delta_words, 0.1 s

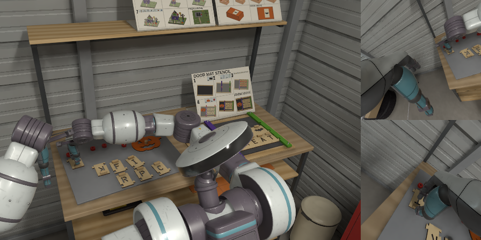R -438 959 1159, 0 100 0, -51 0 86, 22, tips 22 37 153, 30 79 154, 5 80 154. L -430 718 796, -1 100 0, 66 0 -75, 119, tips 21 14 152, 30 -130 154, 6 -130 154. Base. Camera 1021, 3 53 85, 100 -6 0

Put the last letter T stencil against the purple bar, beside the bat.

R down 3 tipaway 0 close 1t499500500i500500500m500500500 L left 1 B500500500
